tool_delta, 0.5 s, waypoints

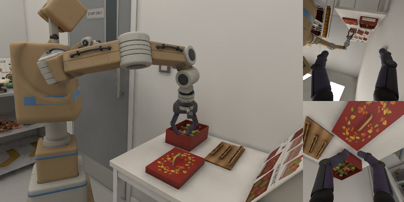R 147 319 754, 6 98 21, -100 7 -2, 19, tips 0 -18 145, 0 18 146. L -252 84 1296, 57 35 -74, 70 26 66, 126, tips 0 75 146, 0 -74 147. Base. Camera 450, 1 25 97, 100 -5 0

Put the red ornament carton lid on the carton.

R540516489516481569500i500500500 L500499501500500500500 B500500500
